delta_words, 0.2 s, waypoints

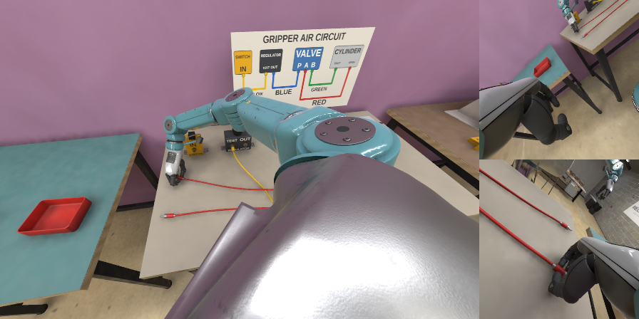R -245 554 375, 0 100 0, -26 0 -96, 4, tips 17 33 106, 18 60 108, 7 44 74. L -430 431 -252, 0 100 0, 27 0 -96, 9, tips 18 -30 106, 18 -65 107, 7 -43 74. Base. Head -59 49. Camera 1410, 0 75 66, 100 0 0

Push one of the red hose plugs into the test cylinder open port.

R right 1 down 2 away 1 tipaway 0 close 4t502517490i503484490m500500495 L right 0 tipaway 0 open 1t500500500i501501500m500500500 B500500500 E502500
